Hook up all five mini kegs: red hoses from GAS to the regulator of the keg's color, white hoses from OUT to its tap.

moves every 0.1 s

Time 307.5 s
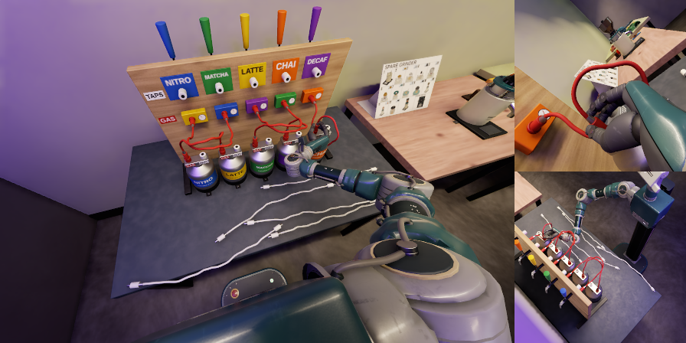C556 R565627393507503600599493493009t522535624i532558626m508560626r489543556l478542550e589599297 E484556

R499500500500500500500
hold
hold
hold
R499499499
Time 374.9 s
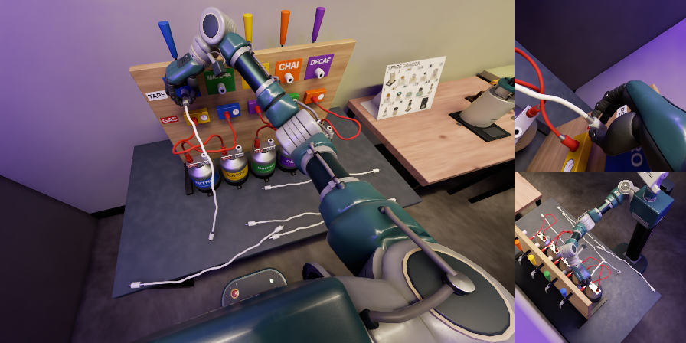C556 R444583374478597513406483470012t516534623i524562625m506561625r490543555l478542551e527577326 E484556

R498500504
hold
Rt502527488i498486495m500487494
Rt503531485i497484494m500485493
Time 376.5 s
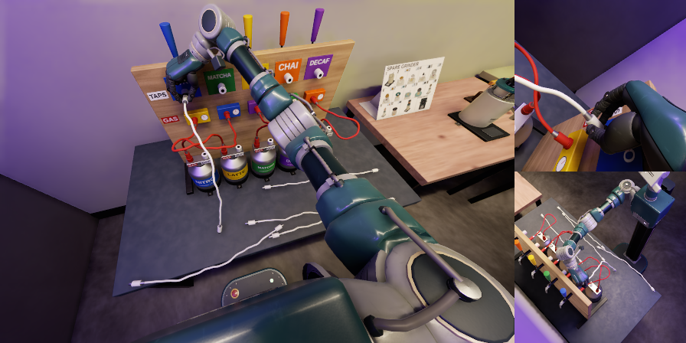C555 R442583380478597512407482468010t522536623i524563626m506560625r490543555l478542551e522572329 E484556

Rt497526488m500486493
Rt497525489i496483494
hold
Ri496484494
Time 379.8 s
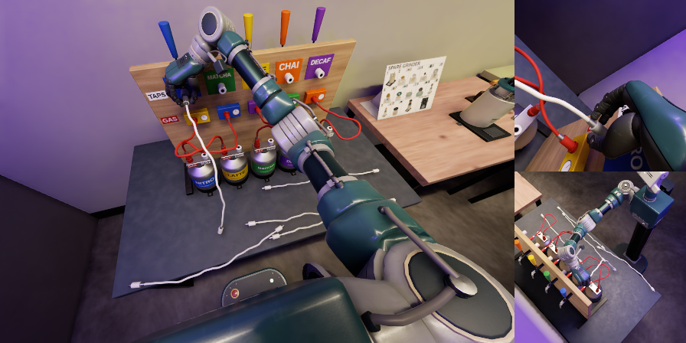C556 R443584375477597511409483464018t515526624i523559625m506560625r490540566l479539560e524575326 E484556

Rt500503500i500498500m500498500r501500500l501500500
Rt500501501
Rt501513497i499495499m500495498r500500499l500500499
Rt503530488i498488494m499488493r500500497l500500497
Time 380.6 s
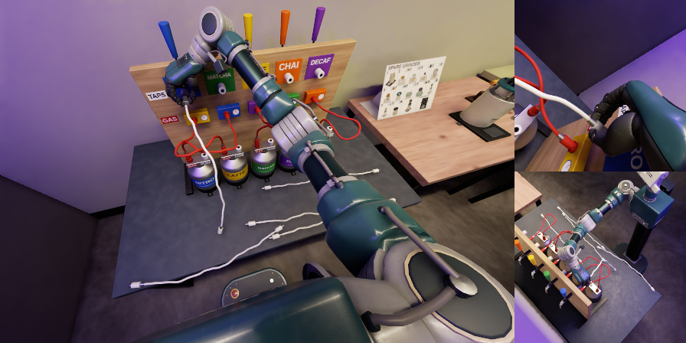C556 R443584375477597511408483464010t516532624i524557624m509558624r490540561l479539555e524575326 E484556

Rt503532485i497484493m498483492r500500497l500500498
Rt502530487i497487494m495486493r500500497l500500498
Rt502527489i498488495m496487494l500500498
Rt502524491i498489496m497488495r500501498l500501498
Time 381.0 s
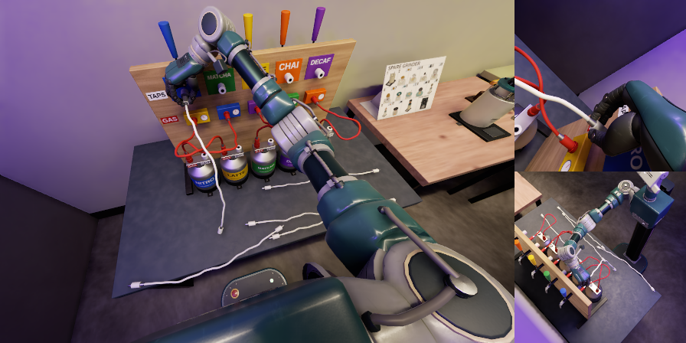C556 R443584375477597511409483463010t516532624i524556624m507558625r491540558l479540553e524575327 E484556

Rt502527488i497488495m498486493
R500499500496500499500t504536482i497483492m498482490l500501499
R500498503493499498500t504537481i497482491m499481489r499501499l500501499
R499498507t504538481i496480491m500479489
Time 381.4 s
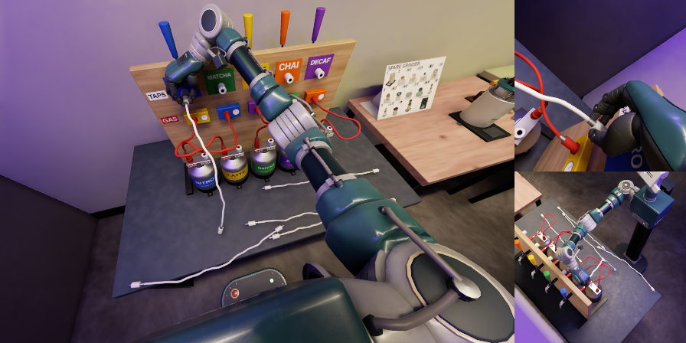C556 R443584376479598505409482463009t516533624i525556624m506558624r490541557l479541551e522572327 E484556

R498499511499500499500t504539480i495481492m500480490r499501499l500501499
R499500513r500501499
R499501513t503540479m498479489
R499502511
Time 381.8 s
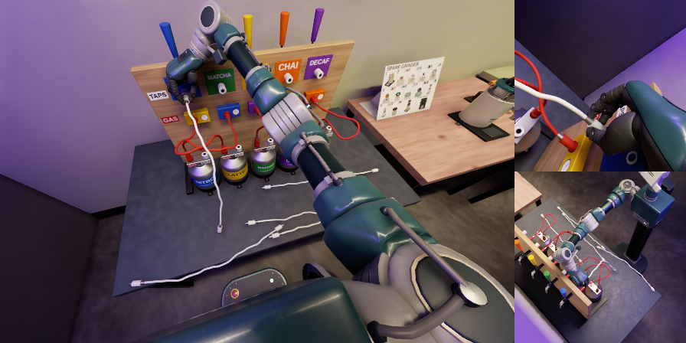C555 R443583379479598503409482463009t521533624i530557625m507558625r490542556l478542551e518567329 E484556

R499502510
hold
hold
hold
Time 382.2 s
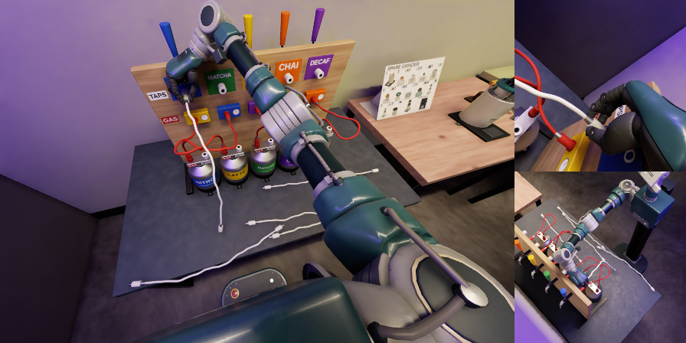C556 R443583380479598504409482463009t521534624i530557626m508558626r490542556l478542551e518566328 E484556

hold
hold
hold
R501502498
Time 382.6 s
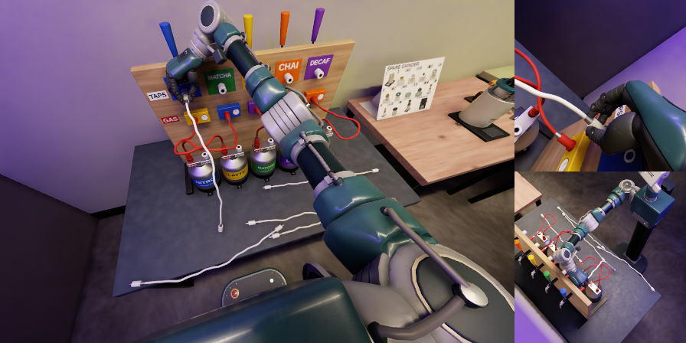C556 R443583380479598504409482463009t521534624i530557626m508558626r490542556l478542551e518566328 E484556

R501501490
R501501490t501540479i490479491m496477488r500501500
hold
hold
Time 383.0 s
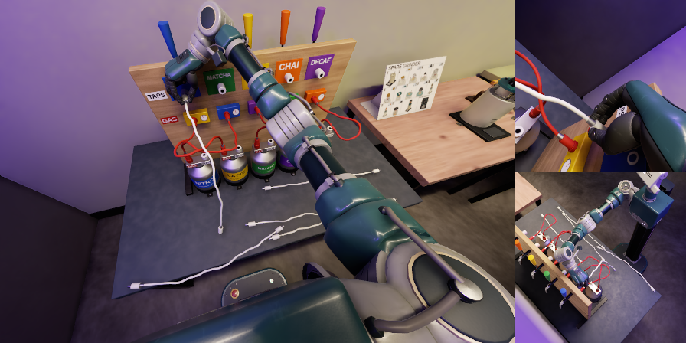C556 R443583376479598505408482464009t516533624i522557626m507558626r490543556l478542551e521571326 E484556

Rt504540479i496477489
R500499497500500500500 B500500500
hold
hold
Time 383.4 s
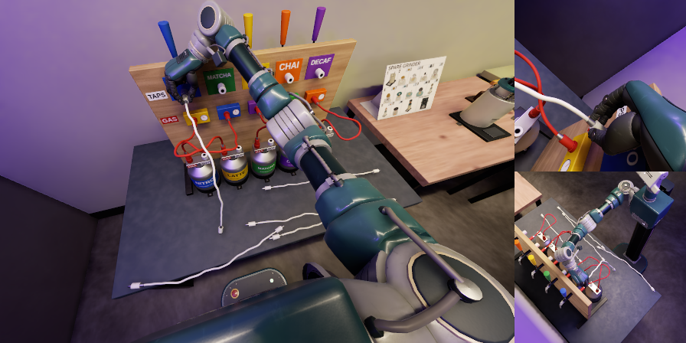C556 R443583376479598505408482464009t516533624i524556626m507558626r490543556l478542551e521571326 E484556

hold
Rt504536483i496481491m498481490
Rt501516495i498492497m499491496
Rt500499500i501500500m499500500
Ri501501500m500501500
Rt501499500i500502500m500502500
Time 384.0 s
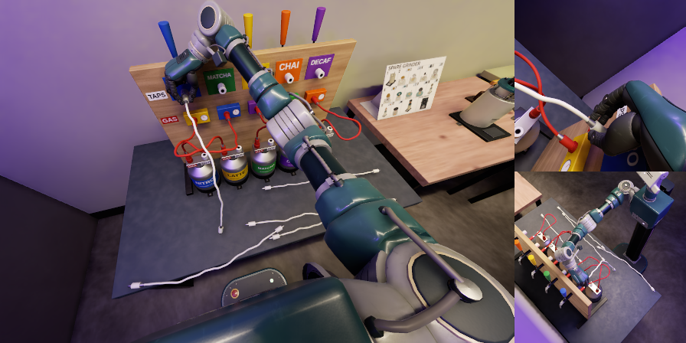C556 R443583376479598505408482464014t516530624i524558626m506560626r490543556l478542551e521571327 E484556

Rt501499500i500502500m501502500
R499500498t501497499i500505499m500505499
Rt500492499i500511499m500510499r500498504l500499501
Rt499488500i500515500m500514499r500499504l501498505
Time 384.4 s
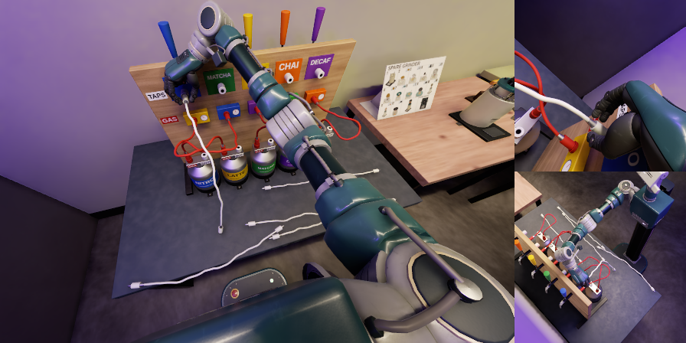C556 R443583376479598505408482464026t516525624i523566625m507567625r490542558l478541551e521571327 E484556

Rt499485501i500517500m500516500r500498507l500498504
Rt499488501i500514500m500513500l501498506
Rr500499505l500499504
Rr500500502l500500504
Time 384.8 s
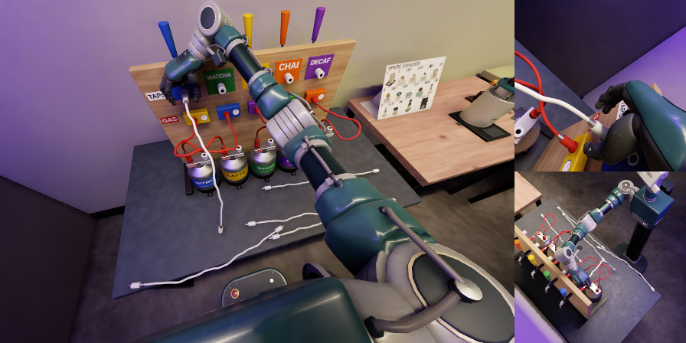C556 R443583376479598505408482464055t515512625i523582625m507582625r490540565l479539558e521571327 E484556

Rr500500502l500500502
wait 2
R500499498
R501493497
R501486496
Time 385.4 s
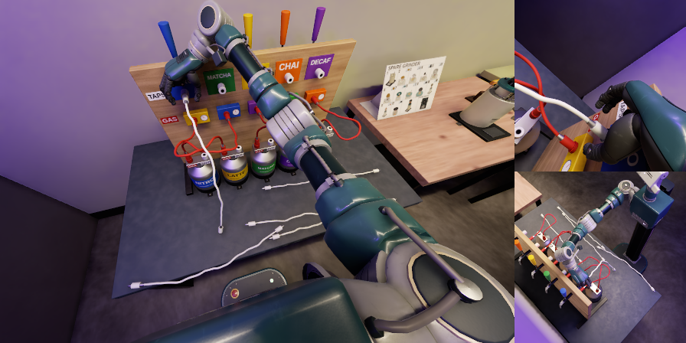C556 R444582376479598505408482464056t515511625i523582625m507583625r490540566l479539559e521570327 E484556

R500482492
R497484487
R491493475502501499500
R484505463505502498500
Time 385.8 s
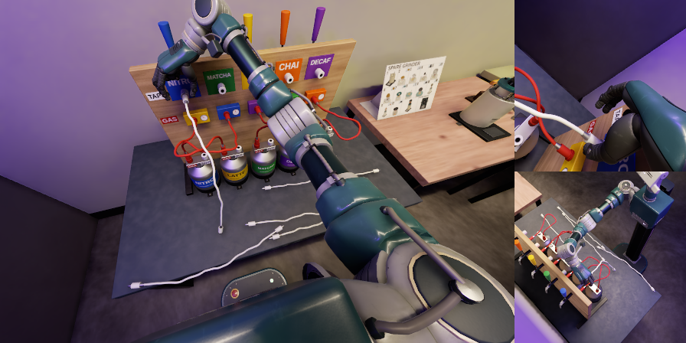C556 R442576370480598506408483464056t515511625i523582625m507583625r490540566l479539559e522571327 E484556

R479516454510503496500
R477523449516505494500
R476530446520507493500
R477535446523508492500
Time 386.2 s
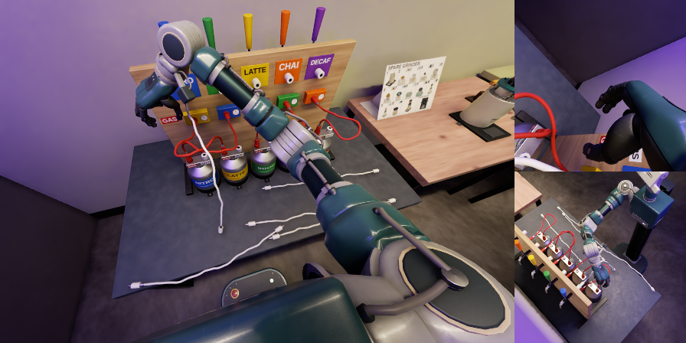C556 R433586351490595529405499470056t515511625i523582625m507583625r490540566l479539559e524584324 E484556

R481540450523509493500
R488545455522509495500
R500551462521508496500
R512555466520508497500
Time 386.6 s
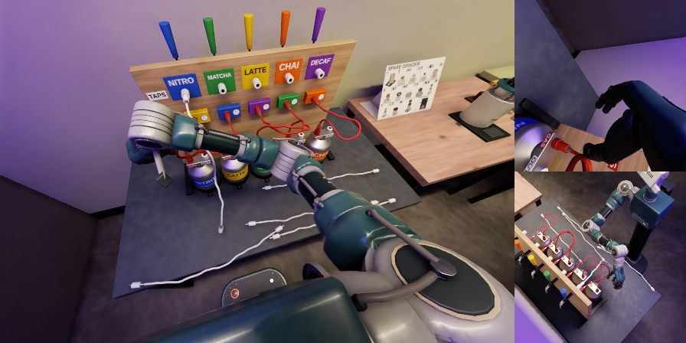C556 R429606333504580560402516485056t515511625i523582625m507583625r490540566l479539559e523595319 E484556

R520554466520509499500
R523550462519509500500
R523547458517508502500
R523545455516508504500
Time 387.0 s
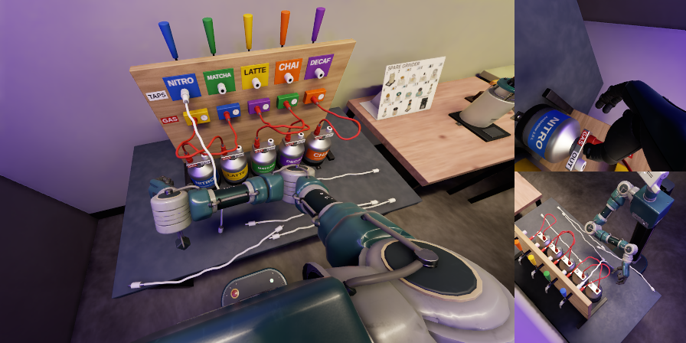C556 R438628317513561578402517503056t515511625i523582625m507583625r490540566l479539559e529610309 E484556

R523543454515508506500e509530472
R523541454514507507500e509527471
R524542455512506509500e513528466
R524543456511505511500e524534452
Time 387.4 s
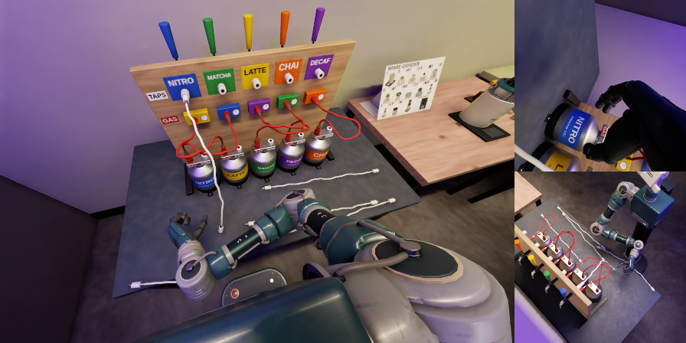C556 R449646298516546588401504516056t515511625i523582625m507583625r490540566l479539559e534623296 E484556

R524543463509504510500e530531449
R524542472506502508500e526519463
R519537487504501505500
R514531502502501503500
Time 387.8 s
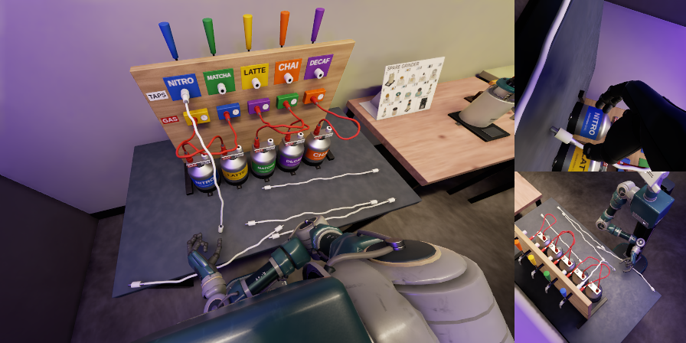C556 R459664286515538591402490520056t515511625i523582625m507583625r490540566l479539559e544632280 E484556

R509521511
R506513513
R502506508500500500500
R500502503
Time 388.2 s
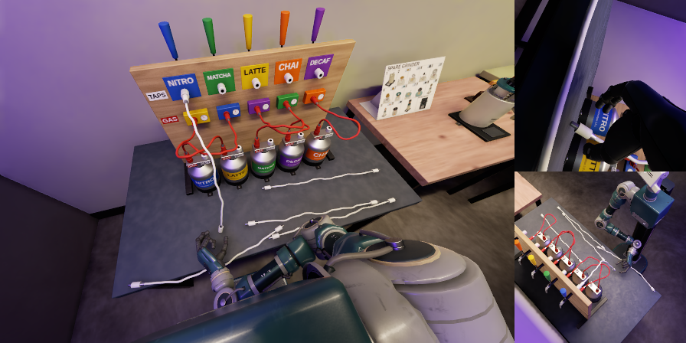C556 R462670290514538591403489520056t515511625i523582625m507583625r490540566l479539559e547631281 E484556

hold
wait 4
R500500499
hold
hold
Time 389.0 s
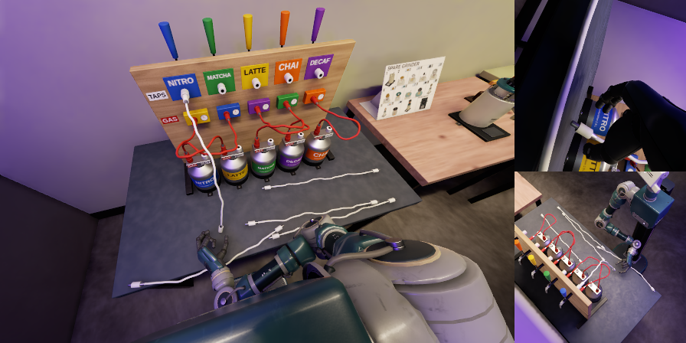C556 R462670291514538591403489520056t515511625i523582625m507583625r490540566l479539559e548631281 E484556

R501503506501500501500t500501500i500498500m500498500
R503505512502501501500t500507500i500493500m500493500
R503506514502501501500t500512500i500488500m500488500
R502505512t500507500i500493500m500493500
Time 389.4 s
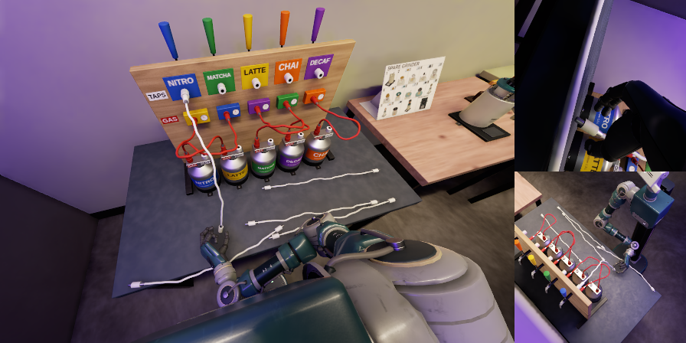C556 R463672296515536592403487521040t515519625i523574625m507574625r490540566l479539559e549630282 E484556

R502504510501500501500t501510498i500495499m500495499r500500499l500500499e501497507
R501503507t500501500i500498500m500498500r499500500l501500500
R500502504t500504499i500498500m500497499
Rt501515497i499492499m499492498r500500498l500501499
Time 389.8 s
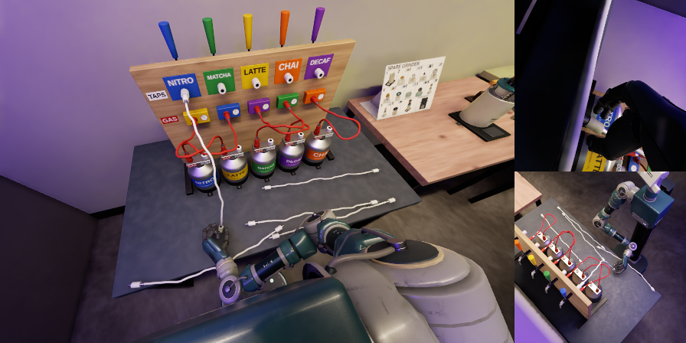C556 R464673299515536592403486521031t515524624i523570625m507570625r490540566l479539559e549629284 E484556

Rt500502500i500499500m500499500r501500500l500500501
Rt500497501m500502501r500500501l500500501
hold
hold
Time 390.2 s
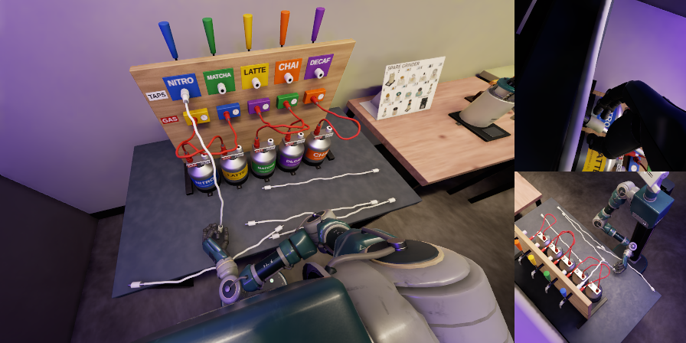C556 R464673299514536592403486521030t515525624i523570625m506570625r490540566l479539560e549629284 E484556

Rt500498500
hold
Rt500503500i500498500m500498500
R499500499t500509500i500493500m500492500
